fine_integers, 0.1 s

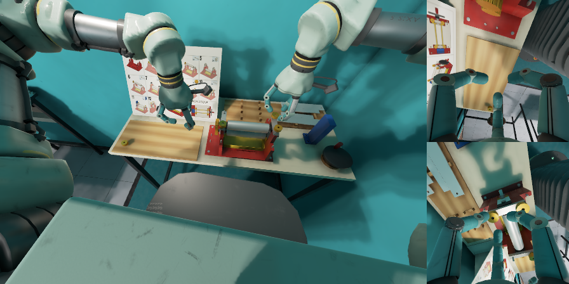R 487 -141 177, 0 1 -100, -68 73 0, 37, tips 0 -26 147, 23 13 147, -22 13 147. L 405 175 152, 0 -1 -100, -66 -75 0, 38, tips 0 27 132, 23 -13 133, -24 -14 133. Base. Camera 97 13 514, 56 10 -83, 18 -98 0
48721,-14088,17746,-11538,29203,77,3658,0,-2625,14661,2295,1345,14662,-2245,1314,14661,40488,17467,15161,29328,-11113,12,3801,0,2715,13247,2297,-1333,13256,-2357,-1378,13267,0,0,0

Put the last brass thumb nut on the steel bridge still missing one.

48127,-14091,17931,-18171,25655,-49,3639,0,-2583,14680,2313,1403,14711,-2257,1330,14660,39106,25772,13538,31094,-4096,17,3824,0,2731,13250,2320,-1344,13267,-2365,-1390,13263,7,-10,1
